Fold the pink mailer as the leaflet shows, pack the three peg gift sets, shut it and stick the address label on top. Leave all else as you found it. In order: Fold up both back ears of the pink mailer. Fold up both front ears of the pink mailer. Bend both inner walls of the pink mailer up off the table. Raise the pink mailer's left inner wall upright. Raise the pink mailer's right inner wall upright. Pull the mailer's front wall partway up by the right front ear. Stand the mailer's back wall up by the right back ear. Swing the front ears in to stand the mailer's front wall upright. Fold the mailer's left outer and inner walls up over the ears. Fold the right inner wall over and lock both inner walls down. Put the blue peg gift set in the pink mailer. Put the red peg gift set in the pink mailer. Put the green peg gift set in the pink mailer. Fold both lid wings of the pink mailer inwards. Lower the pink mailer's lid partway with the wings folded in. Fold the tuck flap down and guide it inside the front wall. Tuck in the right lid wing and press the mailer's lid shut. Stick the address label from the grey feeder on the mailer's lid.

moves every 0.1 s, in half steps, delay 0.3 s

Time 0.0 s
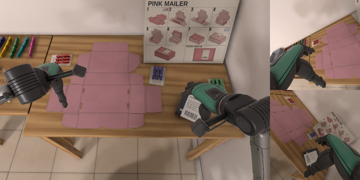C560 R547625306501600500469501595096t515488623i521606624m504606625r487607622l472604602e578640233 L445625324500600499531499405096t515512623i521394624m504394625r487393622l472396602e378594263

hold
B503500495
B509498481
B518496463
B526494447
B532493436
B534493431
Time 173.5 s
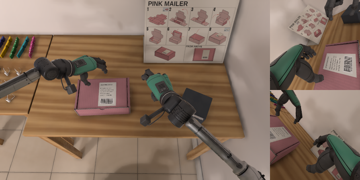C560 R519656341490590542463458583070t515504624i523589626m506589625r490540566l478539560e586624236 L467661359515598515423521440070t515496625i521411626m504410625r488410622l473411609e387605278

L522540508
L506534502
L500526500
L498516499
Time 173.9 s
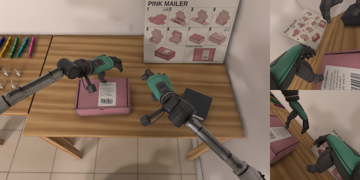C560 R519656341490590542463458583070t515504624i523589626m506589625r490540566l478539560e587624236 L479667363517597517422524443070t515496625i521411626m504410625r488410622l473411609e396610280

L498514499
L497496500
L491474498
L480450493e466466497
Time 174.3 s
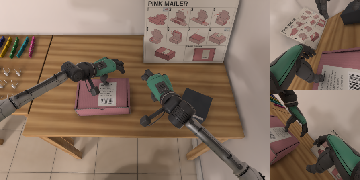C560 R519656341490590542463457582070t515504624i523589626m506589625r490540566l478539560e586624236 L479671363517597518422524442069t515495625i521411626m504410625r488410622l473411609e399612280

L462440483497498500500
L435454471493496502500
L413472463490494502500
L397486460490492502500e410474463
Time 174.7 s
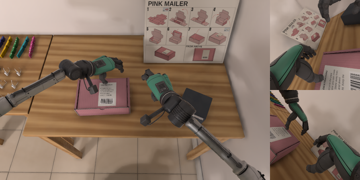C560 R519656342490590542463458583070t515504624i523589626m506589625r490540566l478539560e587624236 L478666363516597518422524442070t515496625i521411626m504410625r488410622l473411609e395609280

L396486459490492502500
L397486457489492504500
L397488457489492504500
L397488457489490504500
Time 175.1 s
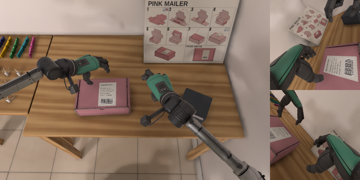C560 R519656341490590542463457583070t515504624i523589626m506589625r490540566l478539560e587624236 L462660356514598514424520438070t515496625i521411626m504410625r488410622l473411609e380603275

L394486458489492504500e434486442
L396486459489492504500e440486438
L400488460489492504500e448494443
L418490467490494502500e459496449
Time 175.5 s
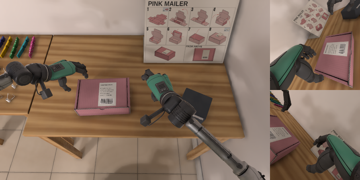C560 R519656341490590542463457583070t515504624i523589626m506589625r490540566l478539560e587624236 L439657347511599507429513431070t515496625i521411626m504410625r488410622l473411609e361599261

L440492475493496502500
L466494487496498502500
hold
hold
